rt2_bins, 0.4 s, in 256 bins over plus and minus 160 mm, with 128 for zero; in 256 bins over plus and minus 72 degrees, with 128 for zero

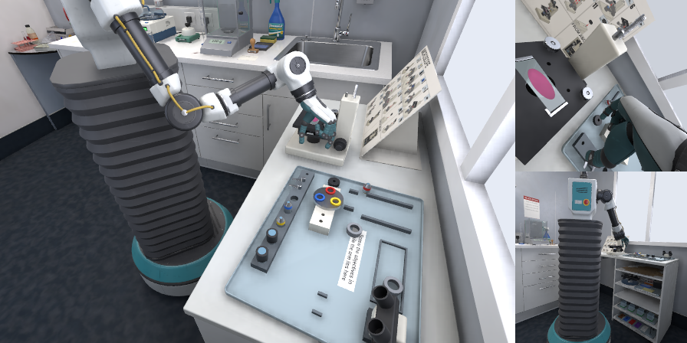R 446 -455 934, -22 -13 -97, 79 -60 -10, 42, tips 15 6 124, 15 83 125, 6 44 74, -10 40 66, -21 39 59. Base. Camera 32 -991 1382, 29 70 -65, 91 -41 -3

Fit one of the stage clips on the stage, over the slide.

0 106 112 108 121 127 141 201 128 139 128 128 122 128 128 128 128 128 128 128 128 128 128 128 128 128
